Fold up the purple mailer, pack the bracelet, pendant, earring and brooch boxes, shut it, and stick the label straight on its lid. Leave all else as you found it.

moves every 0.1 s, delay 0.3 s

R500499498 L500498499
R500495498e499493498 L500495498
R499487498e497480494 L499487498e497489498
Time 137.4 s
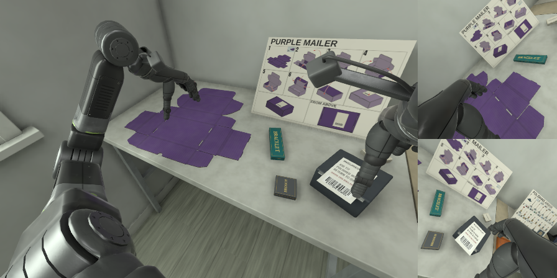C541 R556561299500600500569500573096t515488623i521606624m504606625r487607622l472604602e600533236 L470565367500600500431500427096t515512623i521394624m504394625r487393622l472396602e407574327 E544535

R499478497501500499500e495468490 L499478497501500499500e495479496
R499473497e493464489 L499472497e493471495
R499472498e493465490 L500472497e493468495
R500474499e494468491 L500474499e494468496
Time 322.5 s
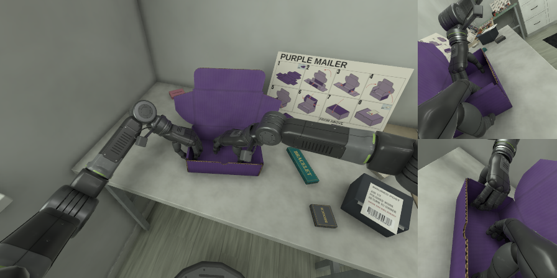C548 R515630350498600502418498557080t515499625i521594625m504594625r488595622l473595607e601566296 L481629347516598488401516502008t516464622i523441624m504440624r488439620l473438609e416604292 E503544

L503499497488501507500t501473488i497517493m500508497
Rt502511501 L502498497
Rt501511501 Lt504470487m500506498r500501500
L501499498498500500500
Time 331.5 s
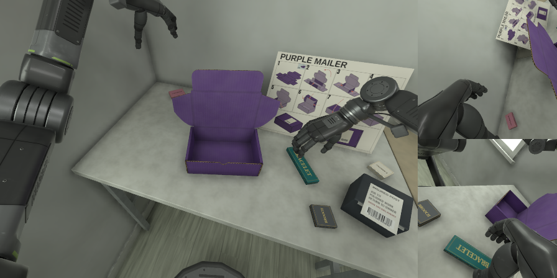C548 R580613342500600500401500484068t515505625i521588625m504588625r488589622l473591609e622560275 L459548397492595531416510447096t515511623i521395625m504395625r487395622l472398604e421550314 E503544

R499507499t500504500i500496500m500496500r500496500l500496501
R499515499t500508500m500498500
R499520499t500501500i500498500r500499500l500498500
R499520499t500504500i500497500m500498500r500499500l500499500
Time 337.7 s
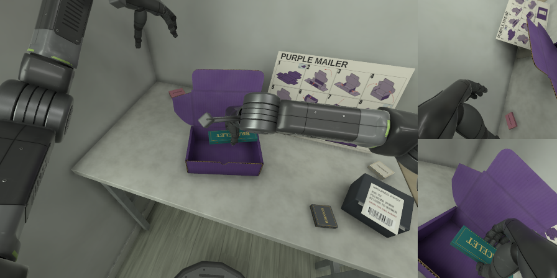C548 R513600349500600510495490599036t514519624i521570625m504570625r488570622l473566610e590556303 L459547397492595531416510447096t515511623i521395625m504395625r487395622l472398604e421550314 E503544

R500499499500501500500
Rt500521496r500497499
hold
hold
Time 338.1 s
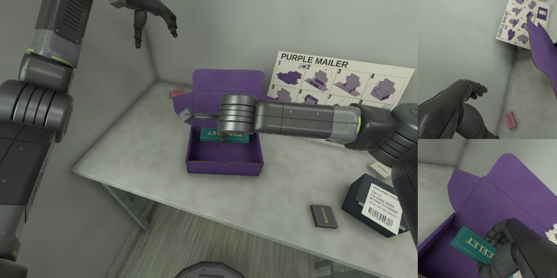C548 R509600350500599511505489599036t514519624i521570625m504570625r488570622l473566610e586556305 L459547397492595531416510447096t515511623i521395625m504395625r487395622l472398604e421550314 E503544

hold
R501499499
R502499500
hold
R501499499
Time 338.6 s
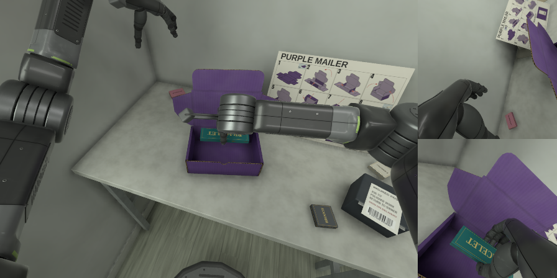C548 R509600350500599511505489599036t514519624i521570625m504570625r487570621l473566610e586556305 L459547397492595531416510447096t515511623i521395625m504395625r487395622l472398604e421550314 E503544

hold
hold
R501508503
R501518507t501521495r500498500e499507500
R501528511e499513499
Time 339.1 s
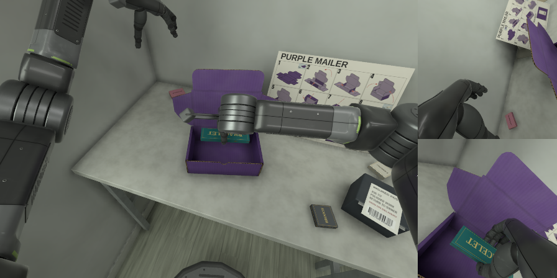C548 R509600350500599511505489599036t514519624i521570625m504570625r487570621l473566610e586556305 L459547397492595531416510447096t515511623i521395625m504395625r487395622l472398604e421550314 E503544

R501532513500499500500e498515499
R501533512e497517499
R501530509e497516499
R501526505e497514498
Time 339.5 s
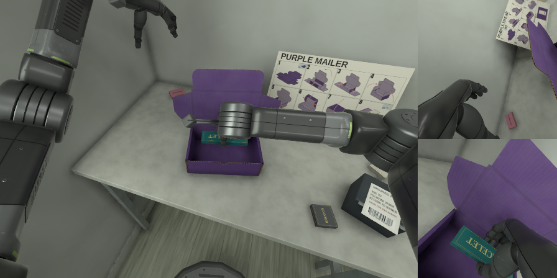C548 R509611354500599510504490599036t514519624i521570625m504570625r487570622l473566610e586561305 L459547397492595531416510447096t515511623i521395625m504395625r487395622l472398604e421550314 E503544

R501523502e498512498
R501520500
R501517499
R500511499
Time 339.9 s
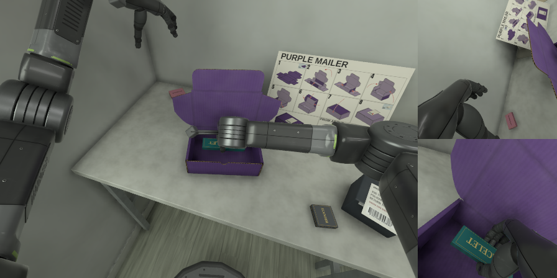C548 R510623357500599510504490599036t514519624i521570625m504570625r487570622l473566610e584567304 L459547397492595531416510447096t515511623i521395625m504395625r487395622l472398604e421550314 E503544

R500508499
hold
hold
R501499498
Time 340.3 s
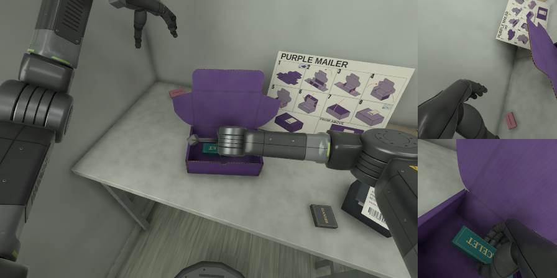C548 R510629357500599510504490599036t514519624i521570625m504570625r487570622l473566610e584570304 L459547397492595531416510447096t515511623i521395625m504395625r487395622l472398604e421550314 E503544

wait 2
R500500499t501511498i500494499m500497499
Rt499500500i500499500m500499500r500499500
Rt500499500i500501500m500501500r500501500l500501500
Rt500499500i500502500m500502500r500502500l500502500
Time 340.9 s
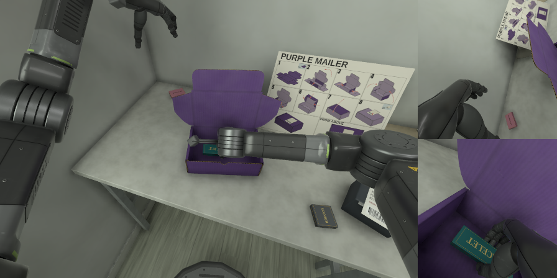C548 R510629357500599510504490599036t515519624i521570625m504570625r487570622l473566610e584571304 L459547397492595531416510447096t515511623i521395625m504395625r487395622l472398604e421550314 E503544

Rt500498500i500502500m500502500r500503500l500503500
Rt500497500i500502500m500502500r500503500l500504500
Rt500493500i500507500m500507500r500508500l500511500
Rm500507500l500512500
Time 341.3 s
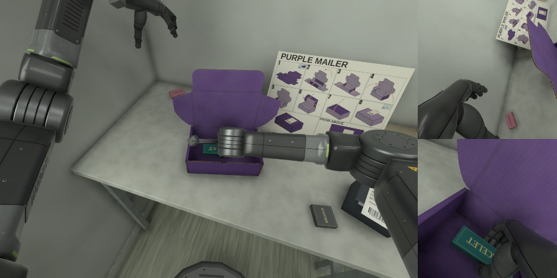C548 R510629357500599510504490599041t514517624i521573626m503573625r487573622l473568610e584571304 L459547397492595531416510447096t515511623i521395625m504395625r487395622l472398604e421550314 E503544

Rt501492500m501508500l500510499
Rm501506500
Rm501505500l500502500
hold
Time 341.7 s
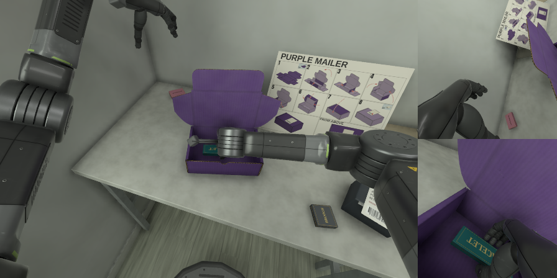C548 R510629357500599510504490599050t515513624i521580626m504578625r487580622l473581609e584571304 L459547397492595531416510447096t515511623i521395625m504395625r487395622l472398604e421550314 E503544

hold
R501499500
Rt500498501m500502499
hold
R501495500t500502501i500499500m499500500
R501486499t500508499i500496499m500499500
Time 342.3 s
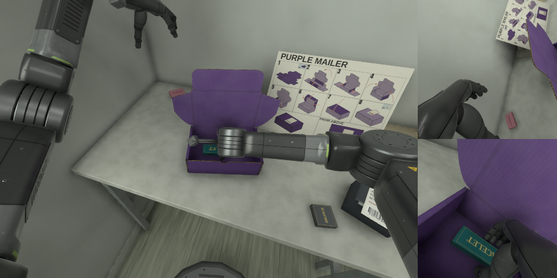C548 R510629357500599510504490599055t515511624i521580626m505582625r487580622l473583609e584571304 L459547397492595531416510447096t515511623i521395625m504395625r487395622l472398604e421550314 E503544

R500477498t501513498i500494499m500497500
R500472496t501516497i500493499m500495499e503484502
R500466490t500495501i500504501m500500501e504481502
R501458484i500506501e507479501
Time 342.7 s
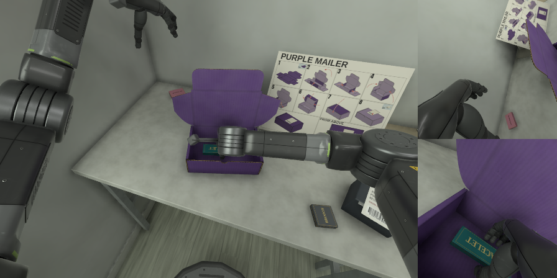C548 R510626357500599510504490599048t515516624i521577625m504581625r487580622l473583609e584568304 L459547397492595531416510447096t515511623i521395625m504395625r487395622l472398604e421550314 E503544

R506455477t499490501e511478499
R514457470e519478494
R527465471500499500500e531482486
R542476479501497500500e543488476
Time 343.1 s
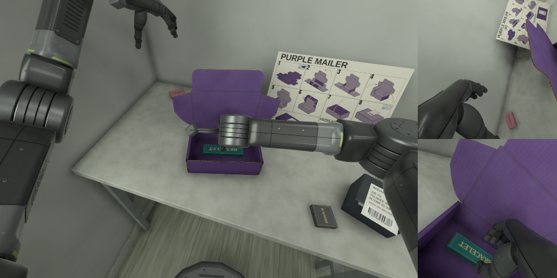C548 R510611353500599511504489599049t515516625i521579626m504580626r487580622l473583609e588560304 L459547397492595531416510447096t515511623i521395625m504395625r487395622l472398604e421550314 E503544

R553486490502496500500e552493466
R557492498503495500500e553497458
R558494501503494501500e550498452
R557496501503494501500e546499448
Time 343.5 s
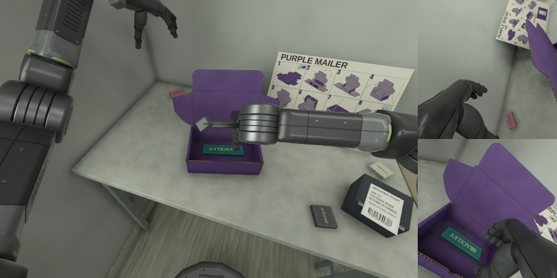C548 R523598343500599512501488599051t515514624i521580626m504580626r487580622l473583609e604554295 L459547397492595531416510447096t515511623i521395625m504395625r487395622l472398604e421550314 E503544

R557496502504494500500e539498447
R557496502504494500500e533497446
R557496502503495500500e527496448
R557496502503495500500
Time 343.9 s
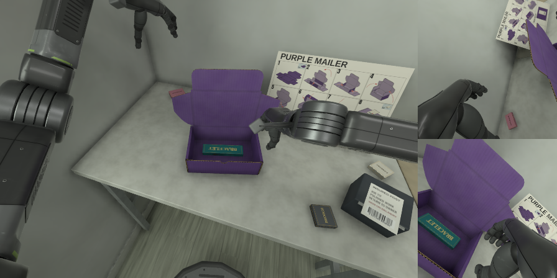C548 R547596344498599517493483598051t515514624i521580626m504580626r487580622l473583609e623554274 L459547397492595531416510447096t515511623i521395625m504395625r487395622l472398604e421550314 E503544

R556496502504495500500
R552496502504495501500
R546496502503496500500
R534496501502497500500
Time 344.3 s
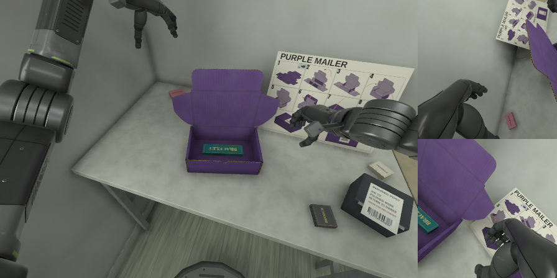C548 R570595345496598521485478597051t515514624i521580626m504580626r487580622l473583609e633552253 L459547397492595531416510447096t515511623i521395625m504395625r487395622l472398604e421550315 E503544

R521497500501498500500
R509498500501499500500
hold
hold
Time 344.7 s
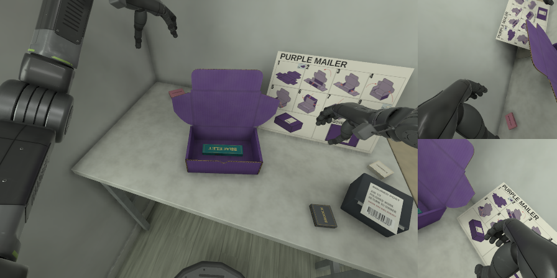C548 R588594347494597525480475595051t515514624i521580626m504580626r487580622l473583609e635552243 L459547397492595531416510447096t515511623i521395625m504395625r487395622l472398604e421550315 E503544

hold
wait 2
R497499498
hold
hold
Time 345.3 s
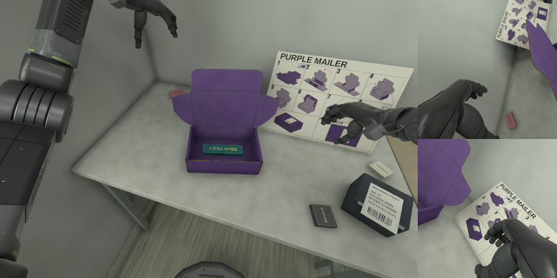C548 R589594347494597525480474594051t515514624i521580626m504580626r487580622l473583609e635552243 L459547397492595531416510447096t515511623i521395625m504395625r487395622l472398604e421550315 E503544

hold
B503503498
B510510493
B520520485
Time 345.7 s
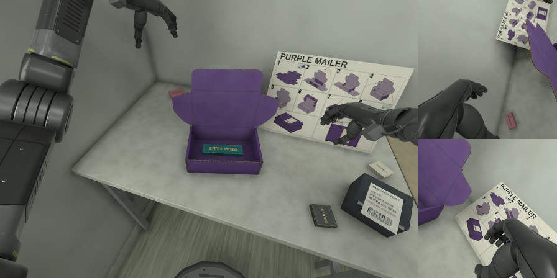C548 R589594347494597525480474594051t515514624i521580626m504580626r487580622l473583609e635552243 L459547397492595531416510447096t515511623i521395625m504395625r487395622l472398604e421550315 E503544

B530530478
B537538472
B541541470
B540540470
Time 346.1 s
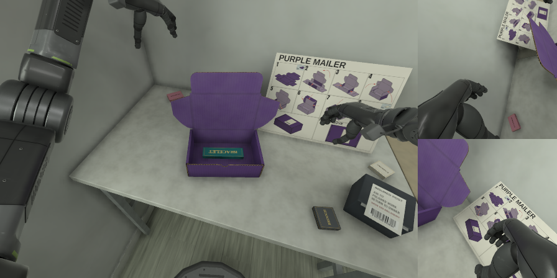C548 R588594347494596526480473594051t515514624i521580626m504580626r487580622l473583609e633552245 L458547398492595532416510447096t515511623i521395625m504395625r487395622l472398604e419550316 E503544

B537537472
B531531476
B522522484
B511512492
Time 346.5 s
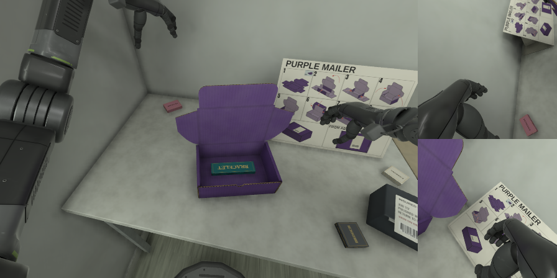C548 R589594347495597525480474594051t515514624i521580626m504580626r487580622l473583609e636552242 L459548397492595531416510447096t515511623i521395625m504395625r487395622l472398604e422550314 E503544

hold
hold
hold
hold
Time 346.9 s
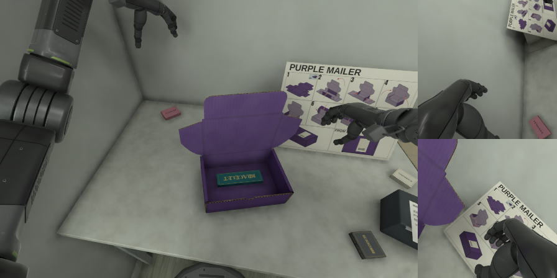C548 R589594346495597525480474594051t515514624i521580626m504580626r487580622l473583609e636552241 L459547396492595531416510447096t515511623i521395625m504395625r487395622l472398604e421550313 E503544

hold
hold
hold
hold
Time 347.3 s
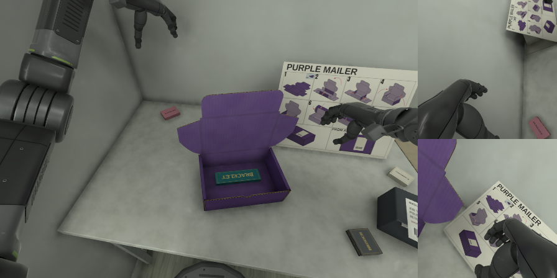C548 R589594347494597525480474594051t515514624i521580626m504580626r487580622l473583609e635552243 L459547397492595531416510447096t515511623i521395625m504395625r487395622l472398604e421550315 E503544

hold
hold
L498509502
L497519505
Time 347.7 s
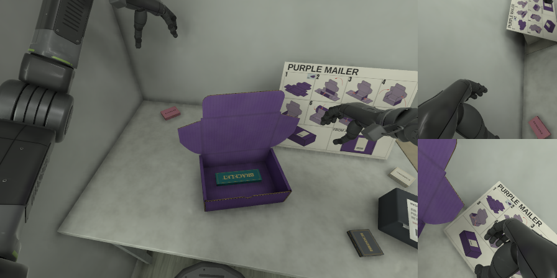C548 R589594347494597526480474594051t515514624i521580626m504580626r487580622l473583609e635552243 L459547397492595531416510447096t515511623i521395625m504395625r487395622l472398604e421550315 E503544

L496531508500499500500
L495539510
L494547512
L494550513501499500500
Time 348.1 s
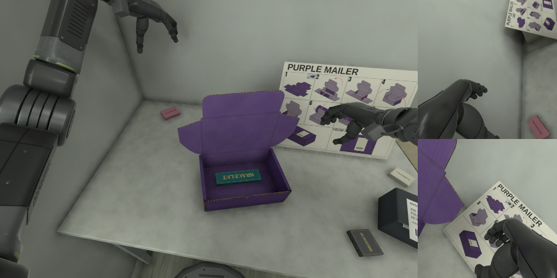C548 R589594347494597525480474594051t515514624i521580626m504580626r487580622l473583609e635552243 L458555399492595531416510447096t515511623i521395625m504395625r487395622l472398604e420554314 E503544

L494552513
L494552513500499500500
L494551513500499499500
L495549513
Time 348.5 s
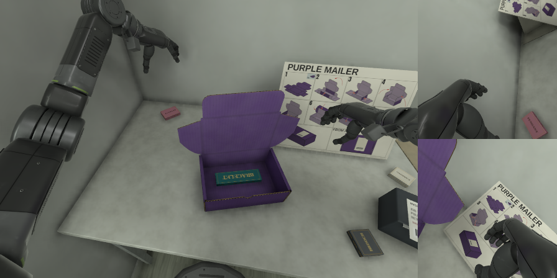C548 R589594347494597525480474594051t515514624i521580626m504580626r487580622l473583609e635552243 L457576405491595531416510446096t515511623i521395625m504395625r487395622l472398604e420565313 E503544

L496545510501499500500
L497539508
L497534505
L498528502
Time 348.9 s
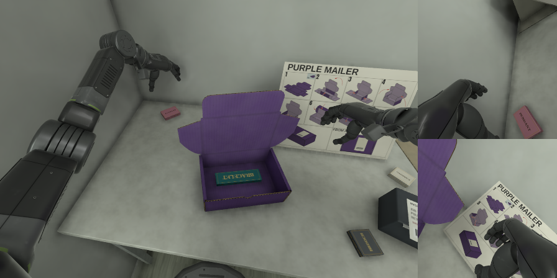C548 R589594347494597525480474594051t515514624i521580626m504580626r487580622l473583609e635552243 L455596410491595531417511445096t515511623i521395625m504395625r487395622l472398604e422573312 E503544

L499524499
L499521499
L499513499
hold
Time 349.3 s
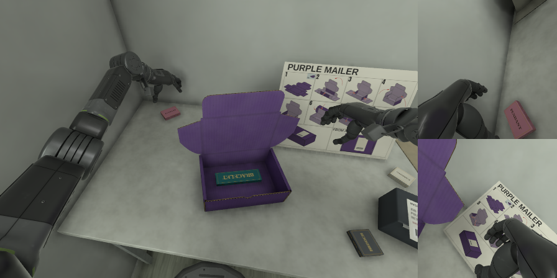C548 R589594347494597525480474594051t515514624i521580626m504580626r487580622l473583609e635552243 L454609412491595531417510445096t515511623i521395625m504395625r487395622l472398604e424577311 E503544

hold
hold
hold
hold
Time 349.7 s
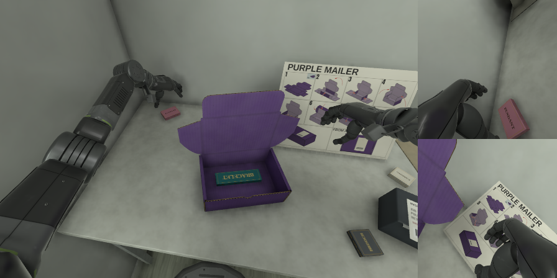C548 R589594347494597525480474594051t515514624i521580626m504580626r487580622l473583609e635552243 L454613412491595531417511445096t515511623i521395625m504395625r487395622l472398604e425579310 E503544

hold
L498498499
hold
L498498499
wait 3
L499507498t500495501i500503501r500504500l500501501
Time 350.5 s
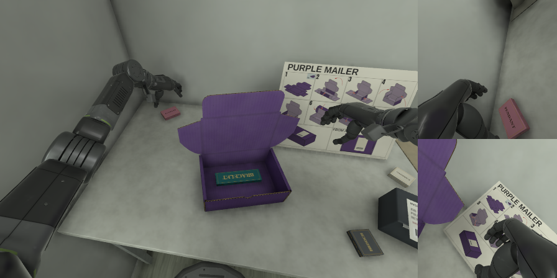C548 R589594347494597525480474594051t515514624i521580626m504580626r487580622l473583609e635552243 L454613412491595531417511445096t515511623i521395625m504395625r487395622l472398604e424578310 E503544

L499515498500501500500t500491502i500505501m500501500
L499521498t500498501i500503501m500502500r500501500
L499520498500501500500m500504500r500501500
L499519498500501500500
L499515498r500501500
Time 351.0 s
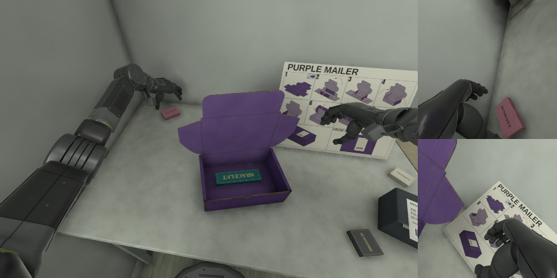C548 R589594347494597525480474594051t515514624i521580626m504580626r487580622l473583609e635552243 L454618412491595531417510445092t515505625i521400626m504396625r487398622l473399604e425580310 E503544

L499513499
L499513499
L499514499
L499513499
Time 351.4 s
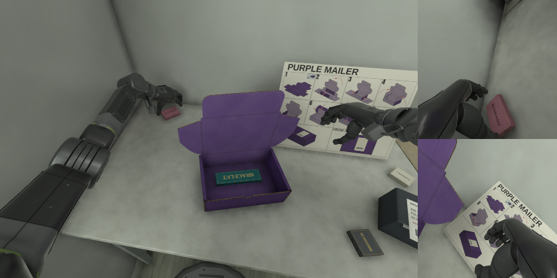C548 R589594347494597525480474594051t515514624i521580626m504580626r487580622l473583609e635552243 L454625412491595531416510446093t514508624i521399626m504399625r487399622l473399604e426582309 E503544

L499507499
L499503498t501499500
hold
hold
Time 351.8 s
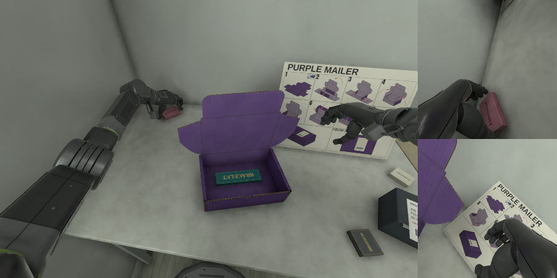C548 R589594347494597526480474594051t515514624i521580626m504580626r487580622l473583609e635552243 L454630412491594532416510446094t514508624i521399626m504399625r487399622l473399604e428583310 E503544

Lt503498501
Lt502493501i500502500m500505500r500505500l500502501
hold
Lt501494500i500503499m500505500r500505500
Lt501493501i500503499m500505500r500505500
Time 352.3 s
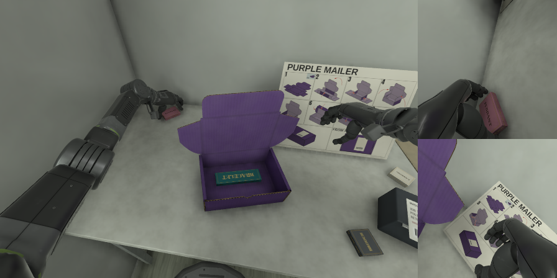C548 R589594347494597525480474594051t515514624i521580626m504580626r487580622l473583609e635552243 L454630412491595531416510446094t514508624i521399626m504400625r487399622l473399604e428583310 E503544

Lt501492501i500503500m500505500r500505500l500501501
Lt502491501i500505500m500505500r500505500
Lt502491501i500505500m500505500r500505500l500503501
Lt502491501i500504500m500505500r500505500l500505502
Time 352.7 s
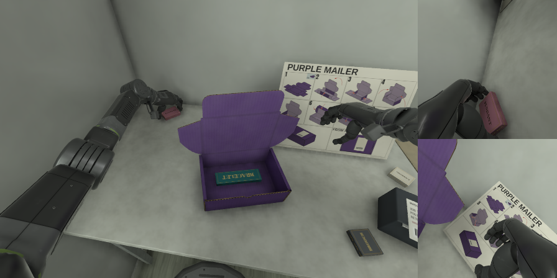C548 R589594347494597525480474594051t515514624i521580626m504580626r487580622l473583609e635552243 L453630412490595531417509446087t513507623i521404625m504407625r487407622l473401605e428583310 E503544

Lt502492501i500505500m500505500r500505500l500505502
Lt502492501i500505500m500505500r500505500l499506501
Li500505500m500505500r500505500l499505501
Lt503497501i500505500m499500500r500505500l499502500
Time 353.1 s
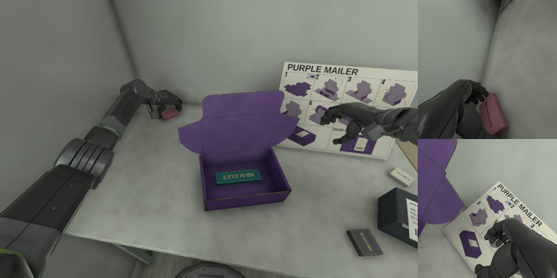C548 R589594347494597525480474594051t515514624i521580626m504580626r487580622l473583609e635552243 L453630412490595531416509446077t513503624i521410625m504413625r487413622l473408608e428583310 E503544

Li500505500m500499500r500505500l499499499
Lt503494501i500501500m500501500r500502500l499499498
Lt503484502i500504500m500504500l499501498
Lt503476501i500508500m500506499
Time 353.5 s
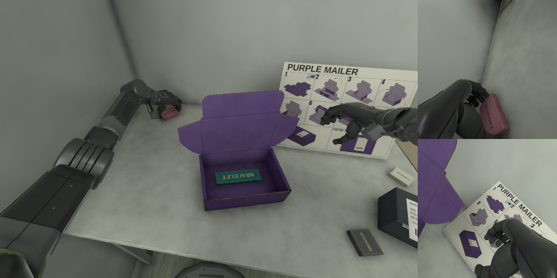C548 R589594347494597525480474594051t515514624i521580626m504580626r487580622l473583609e635552243 L454630412491594531416510446073t512503624i521416625m504415625r488419622l473417611e428583310 E503544

L499498499t503474501i500509500
L500490499i499510499m500506499
L500481499t503478500m500507499
L499473499i499512499m500508499
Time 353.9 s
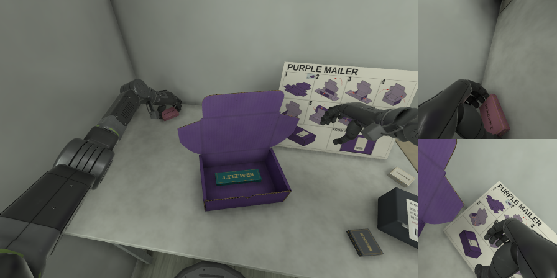C548 R589594347494597526480474594051t515514624i521580626m504580626r487580622l473583609e635552243 L453630412490595531416509446070t512501624i521416626m504416625r488421622l472418609e428583310 E503544

L498466499t501480500
L499457499
L500451498e491482505
L500449496e490480505
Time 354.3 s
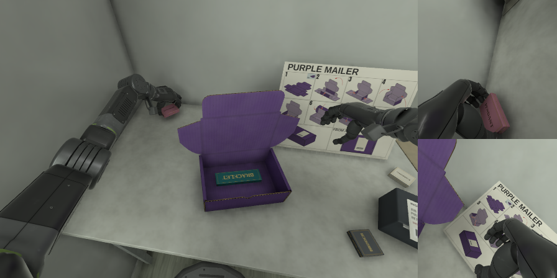C548 R589594347494597525480474594051t515514624i521580626m504580626r487580622l473583609e635552242 L454622411491595531416510446069t514499625i521415625m504415625r488421622l472418609e425581310 E503544

L500449494t499480500
L501450491
L501450488
L501451487
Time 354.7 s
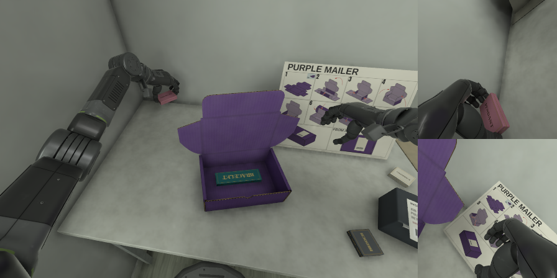C548 R589594347494597525480474594051t515514624i521580626m504580626r487580622l473583609e635552243 L454602411491594532416510446069t514499625i521415625m504415625r488421622l472418609e421574311 E503544

L502451487
L502451487
L502452486
L502451486
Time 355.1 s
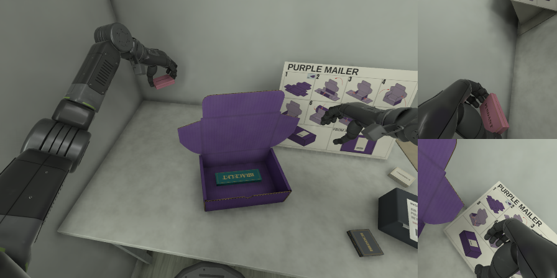C548 R589594347494597525480474594051t515514624i521580626m504580626r487580622l473583609e635552243 L455582406491594532416510446069t513499625i521415625m504415625r488421622l472418609e419567312 E503544

L502453486
L502455487
L501461489
L501469491
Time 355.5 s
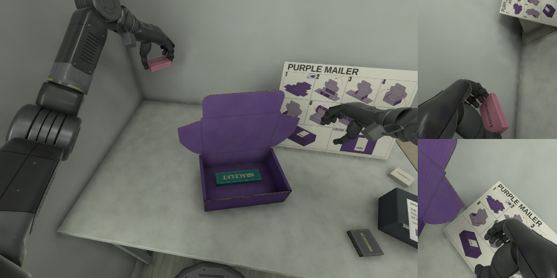C548 R589594347494597525480474594051t515514624i521580626m504580626r487580622l473583609e635552243 L456562401491594532416510446069t513499625i521415625m504415625r488421622l472418609e419558314 E503544

L500481494
L499491497
hold
hold
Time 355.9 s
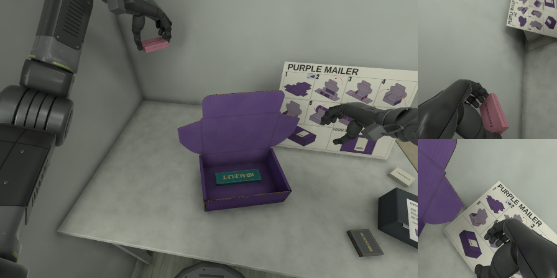C548 R589594347494597525480474594051t515514624i521580626m504580626r487580622l473583609e635552243 L457547397491594532416510446069t513499625i521415625m504415625r488421622l472418609e420551314 E503544

Lt499480500m501508499
B495494505
B485484512
B475472520
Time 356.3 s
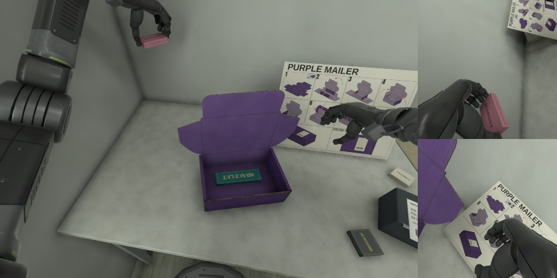C548 R589594347494597525480474594051t515514624i521580626m504580626r487580622l473583609e635552243 L457546397491595531416510446069t512499625i521415625m504415625r488421622l472418609e420550314 E503544

B468464526
B463458531
B462457531
B465459530
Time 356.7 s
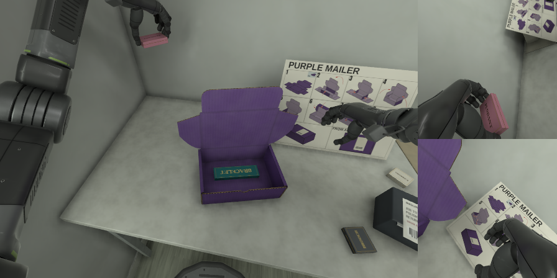C548 R589594345495597525480474594051t515514624i521580626m504580626r487580622l473583609e636551241 L457546396492595531416510446069t511499624i521415625m504414626r488421622l472418609e421550313 E503544

Lt502481500i500512499 B471465526
B478475519
B487486511
hold
